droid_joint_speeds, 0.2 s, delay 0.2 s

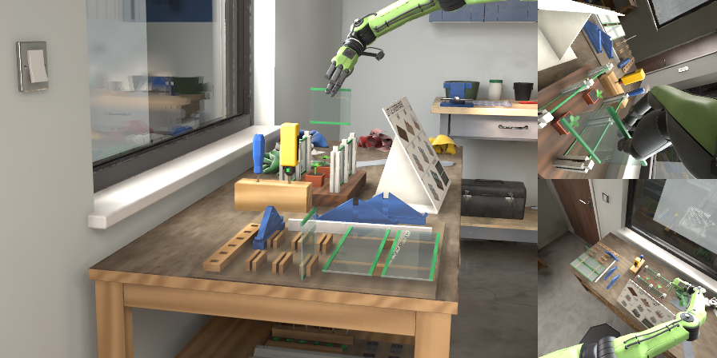R joints -43 91 43 54 41, 358 -726 283, 35 -35 -87, 73 68 2, 0, tips 15 38 124, 24 54 125, 7 53 125, -10 39 61. Torso joints 847. Base. Camera 1804 981 451, -57 -80 -19, -81 58 0

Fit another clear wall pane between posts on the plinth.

[0.00, -0.02, 0.02, -0.02, -0.02, 1.00, 0.000, 0.000, 0.000, 0.000, 0.000, 0.000, 0.000, 0.000, 0.000, 0.000, 0.000, 0.000, 0.004, 0.000, 0.000, 0.00]
